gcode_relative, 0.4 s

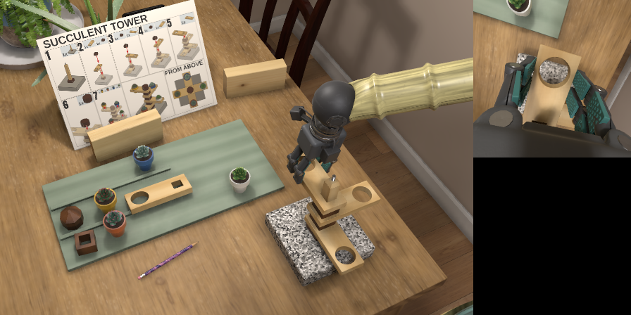R 678 -208 187, 16 1 -99, 0 -100 -1, 57. Camera 94 272 1123, 56 -29 -78, -43 -90 2

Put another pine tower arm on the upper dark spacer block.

G91 G1 X0.0 Y0.2 Z-2.7 A0.0 B0.3 C-0.1 S47.6
